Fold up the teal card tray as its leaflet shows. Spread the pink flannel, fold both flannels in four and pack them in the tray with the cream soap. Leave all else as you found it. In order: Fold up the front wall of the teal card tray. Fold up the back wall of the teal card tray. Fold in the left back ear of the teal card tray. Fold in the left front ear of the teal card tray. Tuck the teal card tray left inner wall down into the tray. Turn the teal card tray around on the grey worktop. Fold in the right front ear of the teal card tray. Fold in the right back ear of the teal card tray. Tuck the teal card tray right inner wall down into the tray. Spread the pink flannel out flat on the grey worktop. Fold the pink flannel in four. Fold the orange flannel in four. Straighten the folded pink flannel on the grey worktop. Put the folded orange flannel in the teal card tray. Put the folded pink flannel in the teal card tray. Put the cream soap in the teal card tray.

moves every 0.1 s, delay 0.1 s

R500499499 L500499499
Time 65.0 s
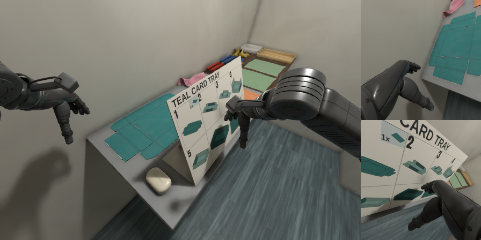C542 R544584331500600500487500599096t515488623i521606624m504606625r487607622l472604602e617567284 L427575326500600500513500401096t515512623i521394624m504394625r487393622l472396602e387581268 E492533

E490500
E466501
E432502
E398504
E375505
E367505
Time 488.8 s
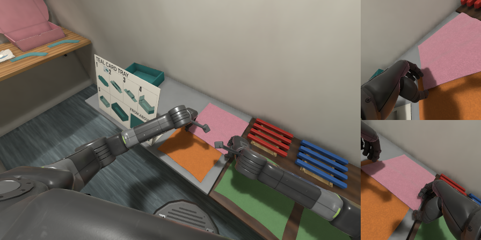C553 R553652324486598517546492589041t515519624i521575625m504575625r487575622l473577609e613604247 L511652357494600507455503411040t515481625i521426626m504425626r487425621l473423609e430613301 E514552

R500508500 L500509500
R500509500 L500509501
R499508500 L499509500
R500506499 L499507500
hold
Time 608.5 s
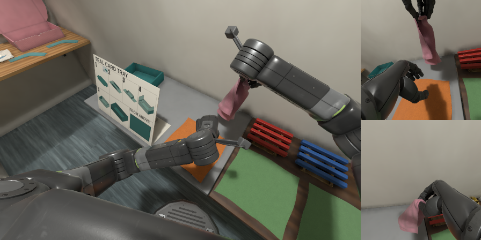C553 R558586364492590543590487542000t511546621i517559626m503559626r487552622l472554610e600568288 L532623328529593521493524403042t515481624i521425625m504425625r487424621l473422609e446620294 E514552

L494499501497491488500t500501500i500499500
L494498501496492488500
L495499501496492487500
L495500501496491487500
L496499501497491487500m500499500r500499500l500499500
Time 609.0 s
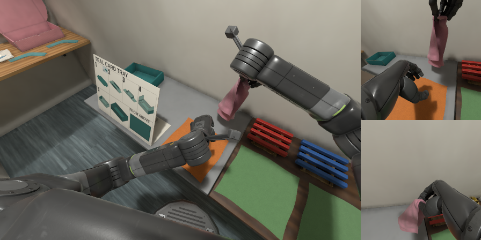C553 R558586364492590543590487542000t511546621i517559626m503559626r487552622l472554610e600567288 L530622329545587521512518402043t515482624i521424625m504424625r487424621l473422609e443624288 E514552

L496498501498491487500
L496499500500491488500t500501500i500499500
L496500500501490488500e495505485
L498499500503490488500
L498499501504490488500
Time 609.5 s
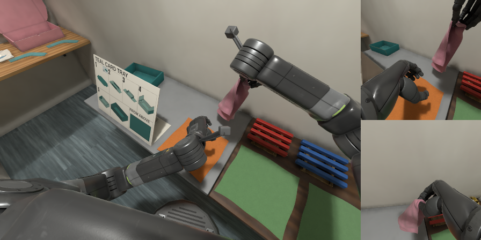C553 R558586364492590543590487542000t511546621i517559626m503559626r487552622l472554610e600568289 L529622330559576528530512405044t515483624i521424625m504423625r487423621l473421609e441627280 E514552

L499500502504490488500
L500500503504490488500
L501500503504490488500
L501500503503490489500
L501500504503490488500t500501500i500499500m500499500r500499500l500499500
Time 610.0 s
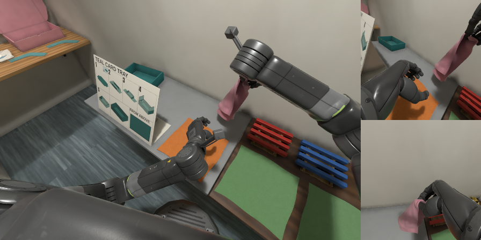C553 R558586364492590543590487542000t511546621i517559626m503559626r487552622l472554610e600568289 L529622332566561543548510413045t515483624i521423625m504423625r487423621l473421609e441630272 E514552

L502500504504490488500e507504489
L503500505504490488500e508503491
L504500505504490489500
L503500505503490489500
L503499504503492490500
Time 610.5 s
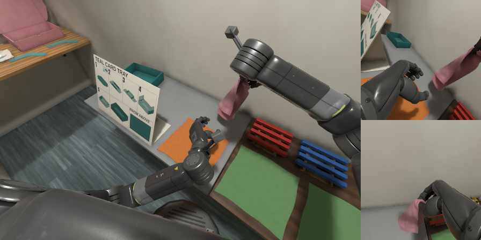C553 R558586364492590543590487542000t511546621i517559626m503559626r487552622l472554610e600568289 L531621335568545558563504422046t514484624i521423625m504423625r487422621l473420609e444632267 E514552

L502499502502494493500
L501499501502496496500
hold
hold
hold
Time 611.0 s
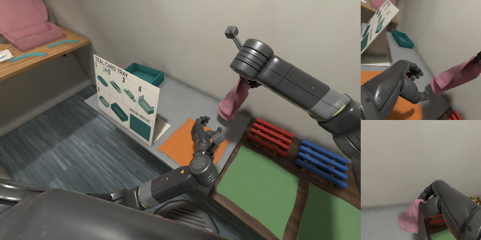C553 R558586364492590543590487542000t511546621i517559626m503559626r487552622l472554610e600568289 L532621336567537564569500428046t514484624i521423625m504423625r487422621l473420609e448632264 E514552

L504499503500498500500
L510499507500495500500t501499500i500501500m500501500r500501500l500501500
L517499511501492500500e530496507
L522499513502490501500t500498500i500502500m500502500r500502500l500502500e535493515
L523498515502488501500t500495500i500503500e536489522
L522498514502489500500t500499500i500501500e534486526
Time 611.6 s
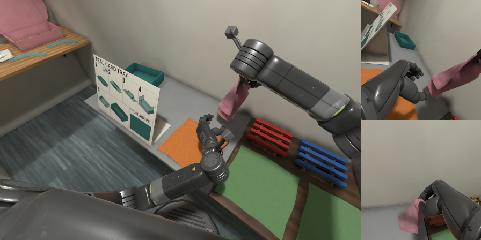C553 R558586364492590543590487542000t511546621i517559626m503559626r487552622l472554610e600568289 L537621341561536571575502434044t515483624i521424625m504424625r487423621l473421609e458631267 E514552

L513498509501492500500e517486531
Le501487537
Le492486540
L498498499e491483540
Le494480539
